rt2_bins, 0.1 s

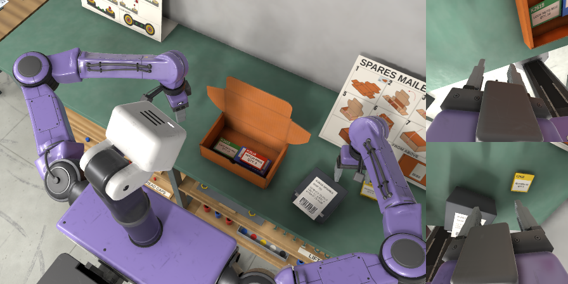R 534 -328 101, -9 -13 -99, 42 -91 8, 75. L 435 215 164, 1 3 -100, -57 -82 -3, 50. Base. Camera -56 -247 1131, 41 28 -87, 52 -85 -3

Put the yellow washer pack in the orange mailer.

0 134 116 123 133 123 114 53 128 128 128 128 128 128 118 128 128 128
